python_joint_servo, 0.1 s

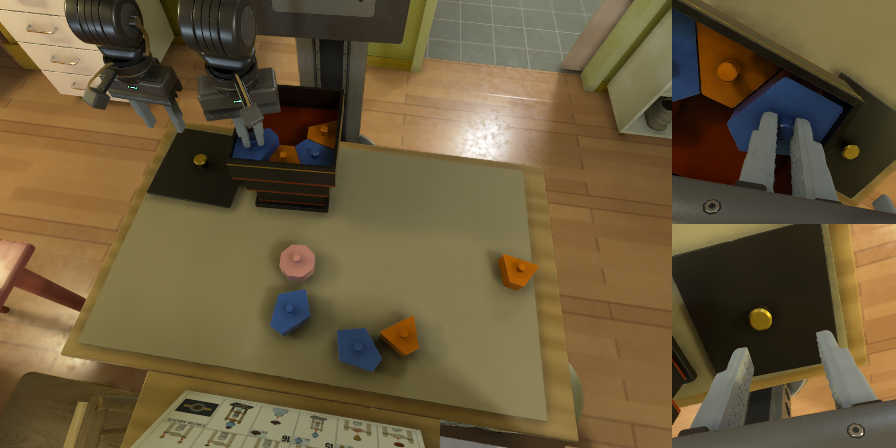R joints 128 41 -119 131 -70 19 3, 413 -278 154, 0 0 -100, -11 -99 0, 50. L joints 125 -15 -110 81 -66 38 22, 473 -88 200, 0 1 -100, 25 -97 -1, 12. Torso joints 641. Base. Camera 884 85 696, -46 -3 -89, -8 100 1
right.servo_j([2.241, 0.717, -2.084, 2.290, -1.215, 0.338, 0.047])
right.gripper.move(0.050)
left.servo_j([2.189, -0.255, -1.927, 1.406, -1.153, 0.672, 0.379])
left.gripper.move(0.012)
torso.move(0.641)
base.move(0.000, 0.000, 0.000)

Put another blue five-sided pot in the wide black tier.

right.servo_j([2.242, 0.717, -2.084, 2.291, -1.215, 0.338, 0.048])
left.servo_j([2.169, -0.253, -1.932, 1.409, -1.142, 0.646, 0.384])
left.gripper.move(0.009)
